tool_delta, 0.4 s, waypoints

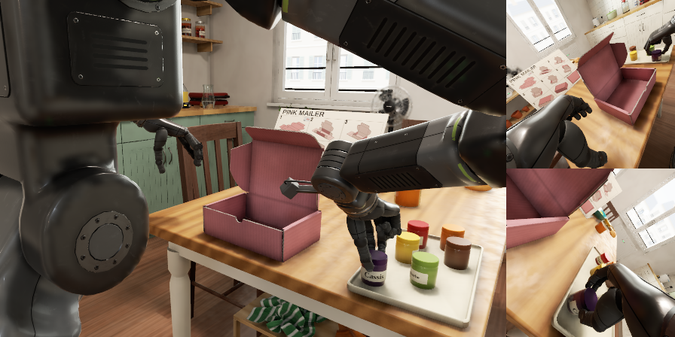R 220 299 611, 26 97 -1, 51 -13 85, 38, tips 15 19 124, 24 71 125, 6 73 125, -10 40 61, -21 40 55. L -183 199 906, 20 97 -15, -93 14 -35, 76, tips 15 -1 124, 21 -92 125, 4 -92 125, -13 -93 122, -28 -94 107. Base. Camera 353, 0 22 97, 100 -1 0

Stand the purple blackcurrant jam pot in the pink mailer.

R493504471500501500486t500510498i499495499m500494499r500501496l500501497 L500500500500500500501t500501500i500500501m500500500r500500500l500499500 B500500500
